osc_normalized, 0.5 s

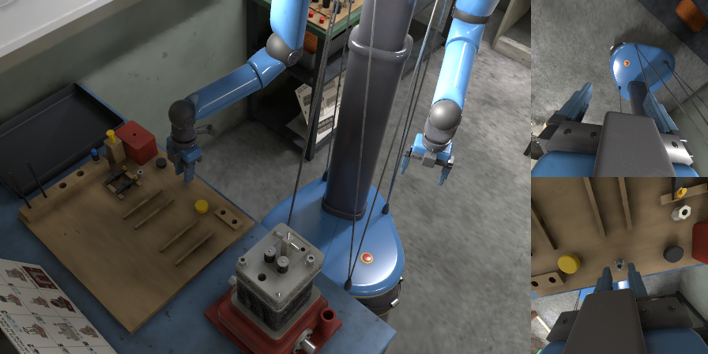R 358 -416 831, 9 -5 -99, -42 -91 0, 30. L 160 216 891, 0 0 -100, 0 -100 0, 94. Base. Camera 1204 125 2040, -59 -21 -78, -35 94 2

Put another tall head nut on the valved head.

[-0.004, 0.002, -0.091, 0.000, -0.001, 0.056, 0.36, 0.000, 0.000, 0.000, 0.000, 0.000, 0.000, -1.00, 0.000, 0.000, 0.000]
